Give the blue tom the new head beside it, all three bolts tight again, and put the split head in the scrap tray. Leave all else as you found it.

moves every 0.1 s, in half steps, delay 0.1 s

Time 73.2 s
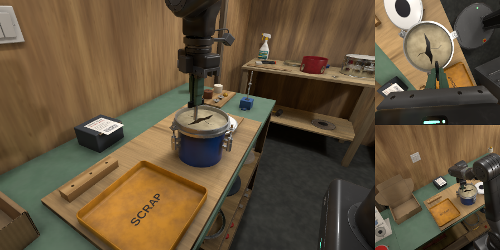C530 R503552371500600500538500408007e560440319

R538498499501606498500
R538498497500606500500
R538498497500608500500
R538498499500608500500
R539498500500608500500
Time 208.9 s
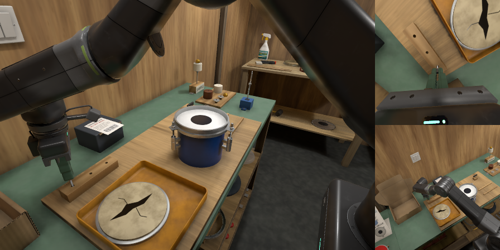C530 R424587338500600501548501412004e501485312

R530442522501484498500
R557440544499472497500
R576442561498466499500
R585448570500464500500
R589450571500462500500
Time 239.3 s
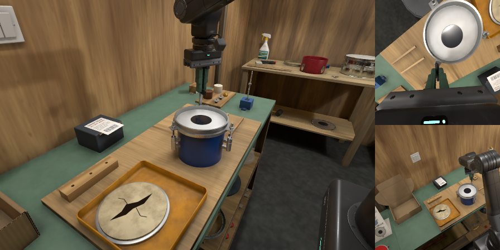C530 R507556406500600500405500469007e552450340

R501498498502614501500
R501498498502614501500
R501498498499616502500
R501498498499616502500
R501498498502616501500
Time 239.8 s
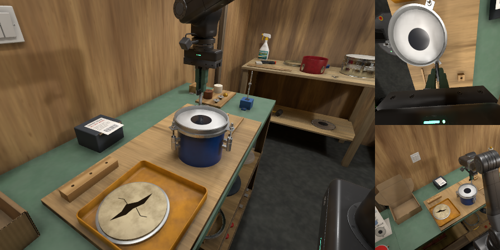C530 R507556407500600500430500572007e552450340

R501498498500616500500
R500498500500616500500
R501498498500616500500
R501498498502606501500
R501492498502566501500
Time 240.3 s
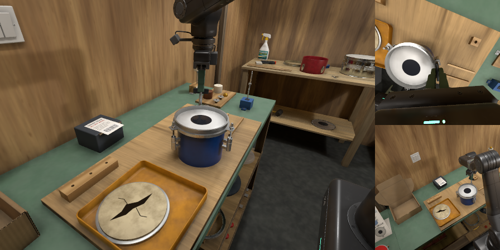C530 R507556407500600500533500594007e552450340

R501486498500516500500
R501486498500464500500
R501492498500426500500
R501496498500404500500
R501498498500392500500
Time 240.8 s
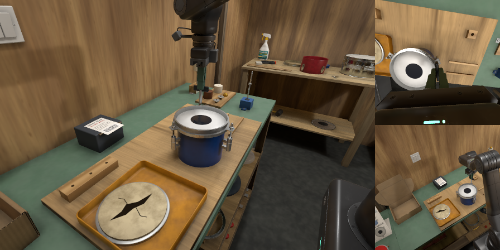C530 R507554407500600500513500599007e552449340

R501500498500388500500
R501500498500388500500
R503498499500388500500
R503498497500388500500
R502498496500388500500
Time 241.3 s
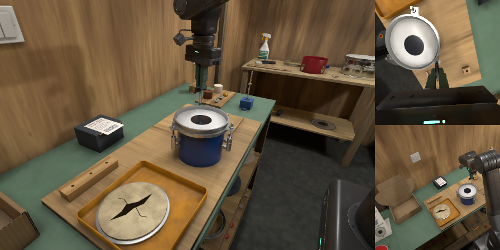C530 R507554407500600500419500559007e552449340

R501498498500388500500
R501498498500386500500
R503498499500386500500
R503498499500388500500
R501498498501388498500
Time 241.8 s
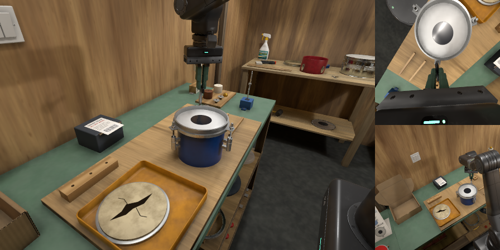C530 R507554407500600500410500456007e553449340

R501500498501388498500
R501500498500388500500
R503498499500388500500
R503498499500386500500
R501498498500386500500
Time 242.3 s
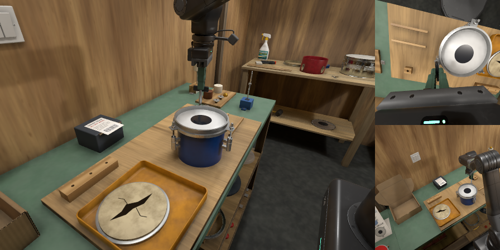C530 R507554407500600500486500401007e552449340

R501498498500388500500
R501498498500388500500
R501498498500392500500
R501500498500412500500
R501502498500438500500
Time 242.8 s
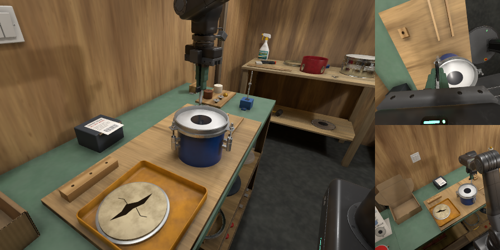C530 R507554407500600500585500447007e552449340

R501508498500466500500
R501510498
R501506498
hold
hold
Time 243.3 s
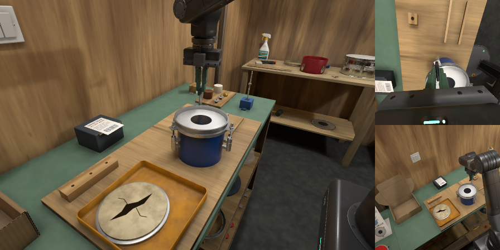C530 R507556407500600500594500467007e551450340

R503498499500550500500
R503498499502598501500
R501498498502614501500
R501498498500616500500
R501498498500616500500
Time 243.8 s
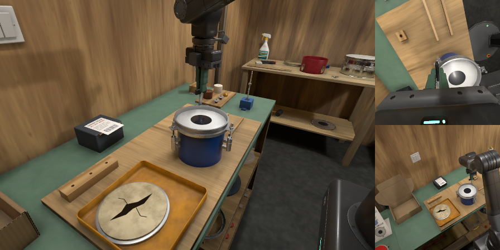C530 R507556407500600500550500414007e552450340

R501498498500616500500
R501498498500616500500
R501498498502616501500
R501498498502614501500
R501498498499614502500
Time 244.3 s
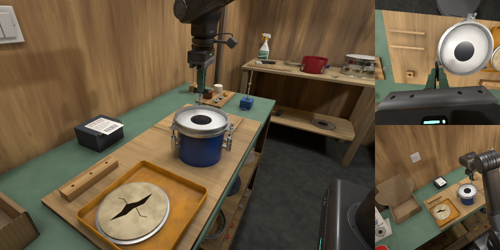C530 R507556407500600500444501417007e552450340

R501498498499616502500
R501498498500616500500
R501500498502616501500
R501500498502616501500
R501498498500616500500
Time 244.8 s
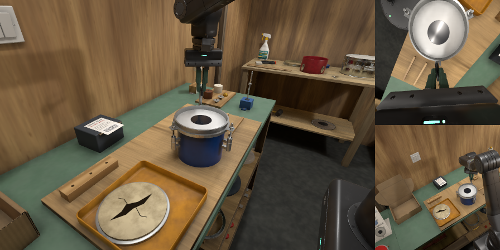C530 R507556406500600500401500513007e552450340

R500498500500616500500
R501498498500616500500
R501498498502614501500
R501498498502614501500
R501498498502616501500
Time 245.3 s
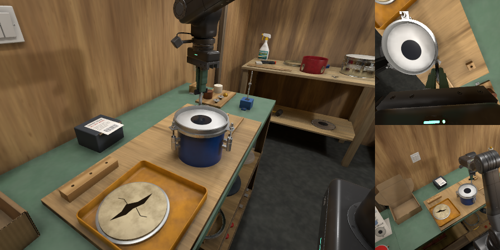C530 R507556407500600500467500595007e552450340

R501498498500616500500
R501498498499608502500
R501492498502566501500
R501486498502516501500
R501486498500466500500
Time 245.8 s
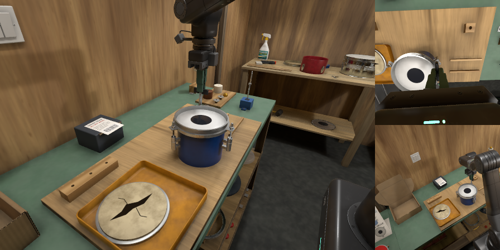C530 R507556407500600500549500587007e552450340

R503492499500426500500
R501498498500406500500
R501498498500400500500
R501498498500400500500
R501498498500398500500
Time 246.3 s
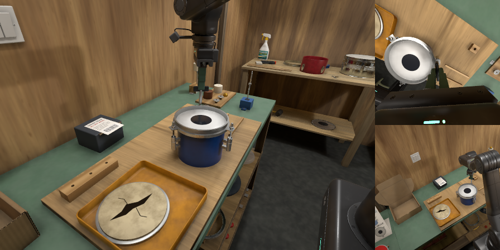C530 R507554407500600500484500599007e552449340

R501500498500398500500
R501500498500398500500
R503498499500398500500
R503498497500398500500
R502498496500396500500
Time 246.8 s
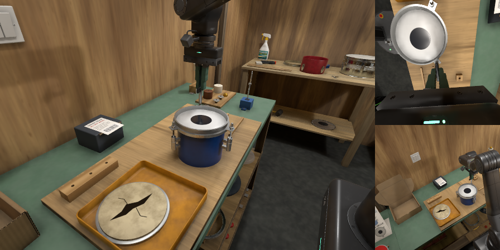C530 R507554407500600500406500533007e552449340

R501498498501396498500
R501498498501398498500
R501498498500398500500
R503498499500398500500
R503498499500400500500
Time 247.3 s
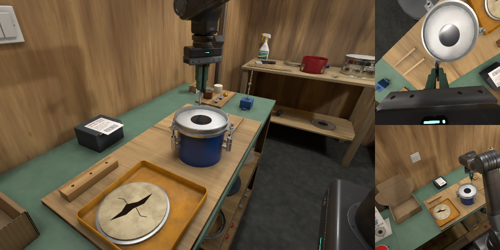C530 R507554407500600500421500439007e552449340

R501500498500418500500
R501504498500440500500
R501508498500468500500
R501510498500490500500
R501506498
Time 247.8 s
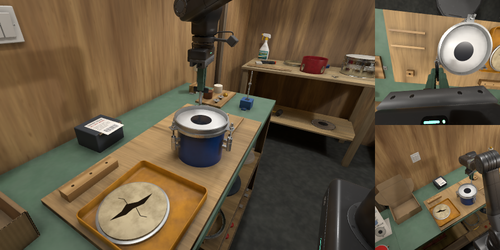C530 R507555407500600500466500406007e552450340

hold
hold
R503498499502510501500
R503498499500524500500
R501498498500558500500
